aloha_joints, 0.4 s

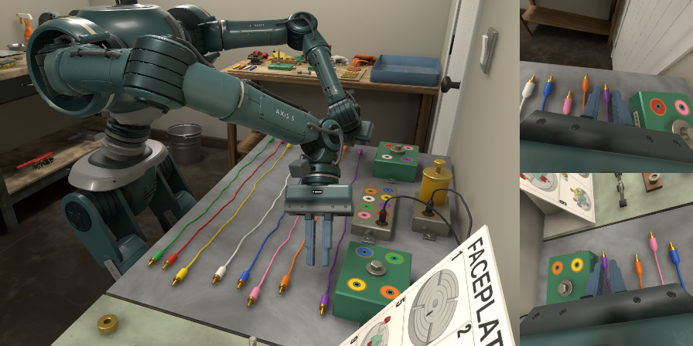R joints 100 25 -125 83 73 -88 -33, 553 -279 70, 17 -61 -77, -99 -10 -14, 13. L joints 96 26 -129 84 66 -96 -36, 526 331 53, 12 78 -61, 99 -15 0, 22. Torso joints 405. Base. Camera 657 -809 484, -33 84 -44, 93 36 0
[1.676, 0.462, -2.244, 1.473, 1.144, -1.674, -0.633, 0.20, 1.744, 0.442, -2.175, 1.444, 1.273, -1.529, -0.577, 0.12, 0.405, 0.000, 0.000, 0.000]

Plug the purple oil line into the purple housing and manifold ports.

[1.671, 0.465, -2.235, 1.471, 1.138, -1.679, -0.636, 0.20, 1.709, 0.419, -2.175, 1.398, 1.263, -1.510, -0.581, 0.12, 0.405, 0.000, 0.000, 0.000]
